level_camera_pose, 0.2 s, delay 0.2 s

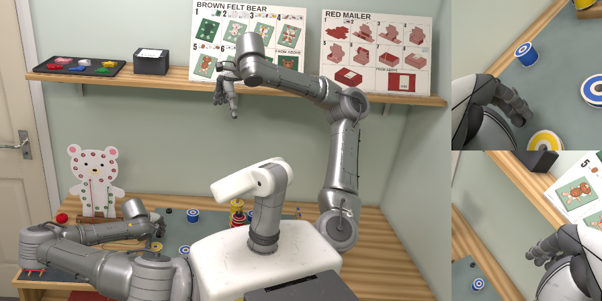R 27 426 1124, 0 100 0, -37 0 93, 104, tips 9 -10 133, 25 112 135, 7 113 135, -11 113 131. L -206 997 1154, 1 100 1, -33 1 -94, 64, tips 12 -11 134, 26 -91 136, 7 -91 135, -11 -43 71. Base. Camera 1058, 3 46 89, 100 -7 0
R507606531500600500463500593104t500500500i500500500m500500500r500500500 L449749539501600501467501406064t500500500i500500500m500500500r500500500 B500500500

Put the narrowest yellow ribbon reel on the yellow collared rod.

L449757538501600501467501406061t500497500i500501499m500502500r500499499
